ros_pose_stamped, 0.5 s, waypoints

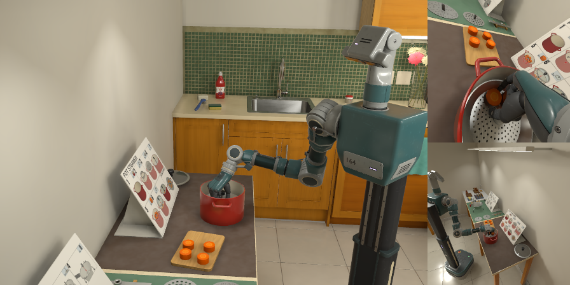R 195 -540 66, -1 10 -99, 100 -2 -1, 28, tips 15 18 125, 15 76 125, 7 45 63, -10 43 56, -22 42 51. Base. Camera 1199 650 912, -59 -73 -34, -78 62 2
pose: {position: {x: 0.1951, y: -0.5400, z: 0.0655}, orientation: {x: -0.712, y: -0.701, z: -0.032, w: 0.040}}
gripper: {position: 0.0278}
thumb: {thumb_x: 0.0152, thumb_y: 0.0178, thumb_z: 0.1247}
index: {index_x: 0.0150, index_y: 0.0764, index_z: 0.1254}
middle: {middle_x: 0.0067, middle_y: 0.0449, middle_z: 0.0626}
ring: {ring_x: -0.0100, ring_y: 0.0429, ring_z: 0.0560}
little: {little_x: -0.0220, little_y: 0.0420, little_z: 0.0508}
base: {forward: 0.0000, left: 0.0000, turn_left: 0.000}

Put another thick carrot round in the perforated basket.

pose: {position: {x: 0.1950, y: -0.5397, z: 0.0720}, orientation: {x: -0.712, y: -0.700, z: -0.032, w: 0.040}}
gripper: {position: 0.0293}
thumb: {thumb_x: 0.0152, thumb_y: 0.0166, thumb_z: 0.1247}
index: {index_x: 0.0150, index_y: 0.0775, index_z: 0.1254}
middle: {middle_x: 0.0065, middle_y: 0.0439, middle_z: 0.0735}
ring: {ring_x: -0.0100, ring_y: 0.0411, ring_z: 0.0629}
little: {little_x: -0.0219, little_y: 0.0403, little_z: 0.0575}
